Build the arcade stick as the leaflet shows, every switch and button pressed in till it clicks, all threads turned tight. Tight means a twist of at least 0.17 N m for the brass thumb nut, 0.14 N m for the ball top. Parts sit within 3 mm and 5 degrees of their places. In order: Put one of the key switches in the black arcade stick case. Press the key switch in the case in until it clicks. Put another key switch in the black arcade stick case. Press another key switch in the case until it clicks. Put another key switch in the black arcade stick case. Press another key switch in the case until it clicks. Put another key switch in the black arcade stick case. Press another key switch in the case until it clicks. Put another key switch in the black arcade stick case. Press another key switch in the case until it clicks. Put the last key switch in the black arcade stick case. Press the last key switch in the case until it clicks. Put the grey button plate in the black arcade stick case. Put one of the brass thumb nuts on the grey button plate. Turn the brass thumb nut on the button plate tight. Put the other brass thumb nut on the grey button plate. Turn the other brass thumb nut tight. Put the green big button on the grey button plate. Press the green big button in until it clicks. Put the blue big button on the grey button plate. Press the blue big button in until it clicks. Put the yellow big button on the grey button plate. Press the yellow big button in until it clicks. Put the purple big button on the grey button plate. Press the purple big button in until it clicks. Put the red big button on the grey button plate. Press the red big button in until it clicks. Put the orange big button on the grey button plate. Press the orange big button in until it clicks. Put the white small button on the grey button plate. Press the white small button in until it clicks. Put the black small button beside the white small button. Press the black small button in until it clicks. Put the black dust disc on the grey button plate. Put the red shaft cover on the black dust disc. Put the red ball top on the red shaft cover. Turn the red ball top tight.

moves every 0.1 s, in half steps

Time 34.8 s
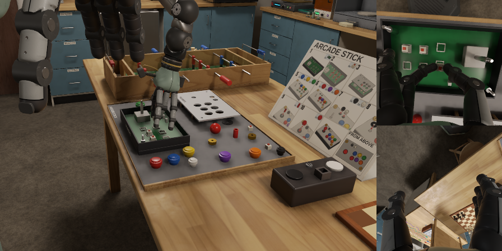C526 R478525327501600499524500597126t500425645i523574647m500574647r477574647e411438297 L481613492472595485464504593009t500516645i523416643m500489646r477419644e457500543

L498524498500496500500i500501500r500503501
L500520498
L500514500i500500499
L500508502i500502501
L500506500i500504502
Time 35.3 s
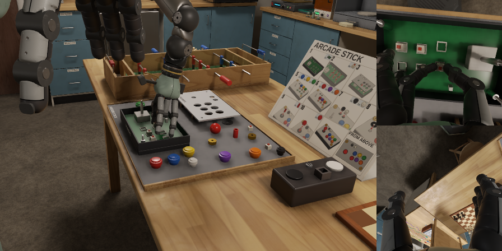C526 R479525327501600499524500597126t500425645i523574647m500574647r477574647e411438297 L481618492472595485462504592009t500516645i523417642m500489646r477422645e459502542

hold
hold
L498500500t500493497i500502501m500512495
Lm500510496
Lt500494498
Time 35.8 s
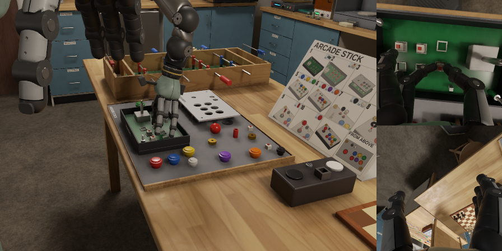C526 R478525327501600499524500597126t500425645i523574647m500574647r477574647e411438297 L481618492472595485462504592009t500516645i523421645m500489646r477422645e459502541

Lt500492497i500501500m500513494
Lt500496499m500507498
L498498500t500499500i500499500m500500501
Lt500501500i500499500m500499500
hold
L498498500t500501500m500499499
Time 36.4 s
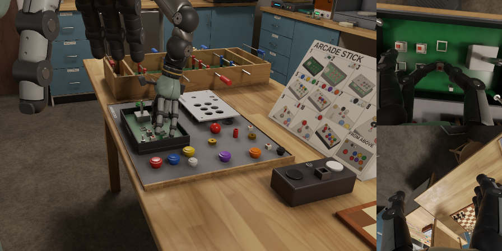C526 R479525327501600499524500597126t500425645i523574647m500574647r477574647e411438297 L481618492472595485462504592012t500517645i523421645m500487647r477422645e459502541

L498496500t500502500
L498490500t500505500m500496500
L498478498t500504500
L498474496496500498500t500502500i500493496m500495500r500493497
L499476492490500495500i500487493r500484491
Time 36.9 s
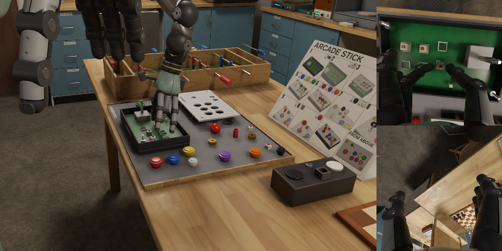C526 R479525327501600499524500597126t500425645i523574647m500574647r477574647e411438297 L481615492473595484462505592020t500521645i523420645m500483646r477421645e457501543

L501484486484500495500i500483489r500481489
L503492482480500493500i500485489
L503500486482500493500i500491492r500490492
L500506494i500491493r500494495
L498510498r500495496
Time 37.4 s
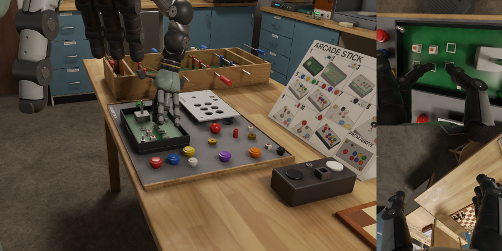C526 R478525327501600499524500597126t500425645i523574647m500574647r477574647e411438297 L482614489478593471463519591022t500521645i523403634m500481646r477399631e453500546

L496510500i500493494
L498508502i500496496
L498512502
L498514500i500498498
L498516500t500503502i500496496
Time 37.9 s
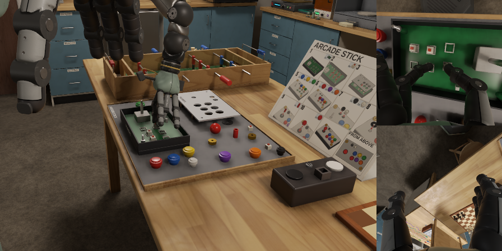C526 R478525326501600499524500597126t500425645i523574647m500574647r477574647e411438297 L482615490477593472462518591018t500518643i523400632m500481646r477398630e453501546

L498516500t500504502i500496496
Lt500506503
Lt500507504
L500514496t500508504
Lt500509504
L500506496t500511504m500499500r500499499
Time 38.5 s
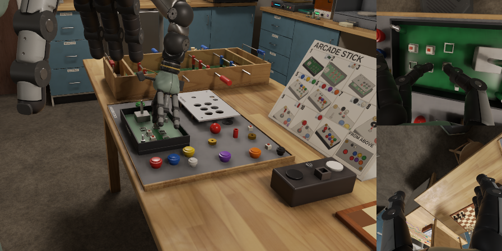C526 R478525326501600500524500597126t500425645i523574647m500574647r477574647e411438297 L482615490477593472462518591018t500517643i523401632m500481646r477398630e453501546

L500494498t500512505
L502478498t500512504
L508460499t500509503
L529460492500488500500t500500499r500498498
L555476485502464500500t500495498
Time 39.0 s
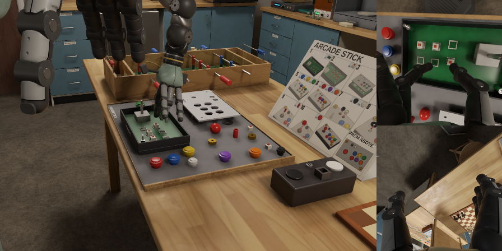C526 R479525327501600499524500597126t500425645i523574647m500574647r477574647e411438297 L486609489479593471459519589030t500528647i523401632m500480646r477399631e452499547

L579490479504448502500t500494498e529500480
L594498478506442504500
L602498474504440504500t500497499
L602498474504440504500
L602498474504442502500
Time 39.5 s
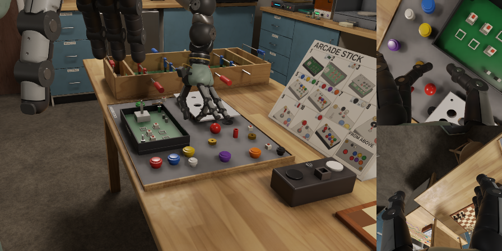C526 R479525327501600499524500597126t500425645i523574647m500574647r477574647e411438297 L511608483492594466419514557024t500522645i523401632m500480646r477399631e461501540

L602498474504442502500
L602498476504440504500
L602496476502440504500e550514443
L602498474502442504500e546512437
L604498474502440504500e549518427
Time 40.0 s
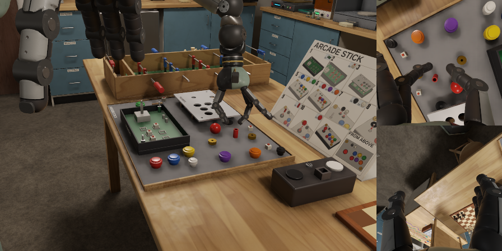C526 R479525327501600499524500597126t500425645i523574647m500574647r477574647e411438297 L540608477506594468400508505024t500522645i523401632m500480646r477399631e473505526

L600498474500442504500e547522421
L594496476500444502500e543518419
L571502482500458502500
L543512489500476500500
L516516495502488500500
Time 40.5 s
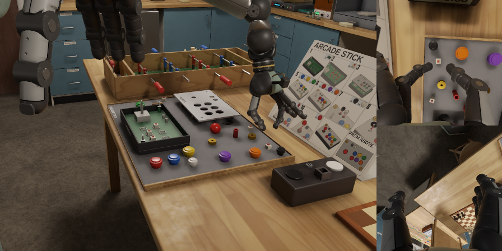C526 R479525326501600499524500597126t500425645i523574647m500574647r477574647e410438297 L561610472515595472407504463024t500522645i523401632m500480646r477399631e483510507

L502508498
L498500500500500498500
hold
hold
L496516500
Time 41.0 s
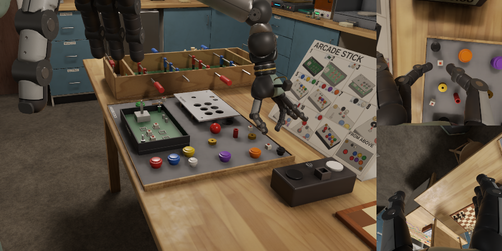C526 R478525327501600499524500597126t500425645i523574647m500574647r477574647e410438297 L562611471516595472408505462024t500522645i523401632m500480646r477399631e484511505

L498534500
L498542500
L498540500
L496534500
L496524500
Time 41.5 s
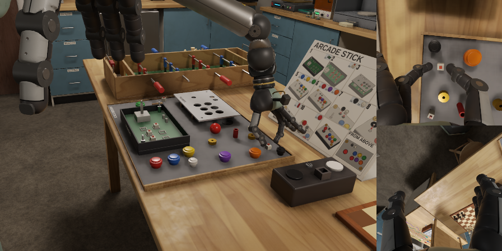C526 R479525326501600499524500597126t500425645i523574647m500574647r477574647e410438297 L562622471516595472408504462024t500522645i523401632m500480646r477399631e484517498

L496512502
hold
L496498500
hold
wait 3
L494498498
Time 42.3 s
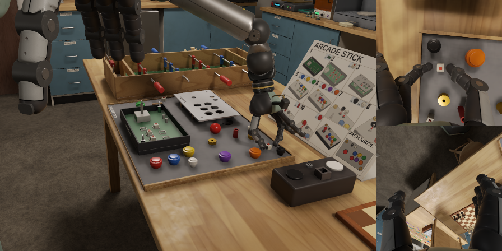C526 R479525326501600499524500597126t500425645i523574647m500574647r477574647e410438297 L562624472516595473408504462023t500522645i523401632m500480646r477399631e484518497

hold
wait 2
L496500502t500497500i500497497m500503500r500498498
Lt500495500m500504500
L494502502m500504500
L496502502t500495500m500505500r500498498
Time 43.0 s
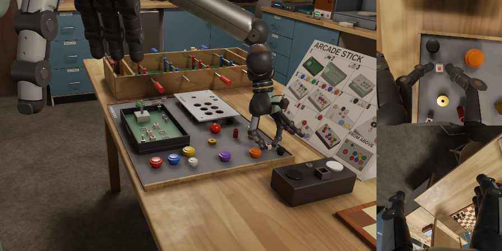C526 R478525326501600499524500597126t500425645i523574647m500574647r477574647e410438297 L562624471516595472408504462019t500520645i523401632m500483646r477399631e484518497

Lt500495500m500504500
Lt500495500m500505500
Lt500494500m500505500
L498500502t500494499m500505500
L498484502t500496498m500503498
